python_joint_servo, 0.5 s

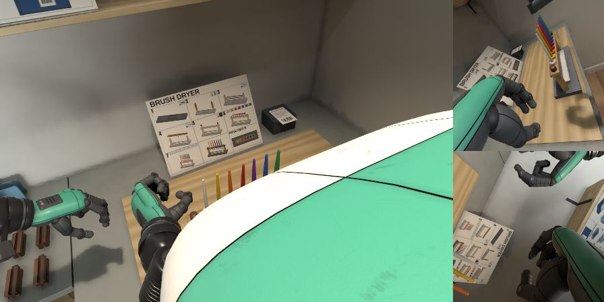R joints 47 -5 -72 114 -37 -112 -22, 410 54 357, 66 -70 -27, 73 69 -3, 9, tips 17 30 106, 18 64 108, 7 44 74, -10 40 66, -21 39 60. L joints 91 69 -97 91 137 -56 -64, 484 238 249, 0 -24 -97, -34 91 -23, 22, tips 15 -28 124, 24 -65 125, 7 -65 125, -10 -40 66, -21 -39 60. Torso joints 362. Base. Camera 41 96 763, 69 -30 -66, -43 -90 -5
right.servo_j([0.812, -0.079, -1.248, 1.983, -0.645, -1.949, -0.378])
right.gripper.move(0.009)
right.move_thumb(0.017, 0.030, 0.106)
right.move_index(0.018, 0.064, 0.108)
right.move_middle(0.007, 0.044, 0.074)
right.move_ring(-0.010, 0.040, 0.066)
right.move_little(-0.021, 0.039, 0.060)
left.servo_j([1.586, 1.202, -1.699, 1.597, 2.383, -0.976, -1.123])
left.gripper.move(0.022)
left.move_thumb(0.015, -0.028, 0.124)
left.move_index(0.024, -0.065, 0.125)
left.move_middle(0.007, -0.065, 0.125)
left.move_ring(-0.010, -0.040, 0.066)
left.move_little(-0.021, -0.039, 0.060)
torso.move(0.362)
base.move(0.000, 0.000, 0.000)

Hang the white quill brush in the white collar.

finish()
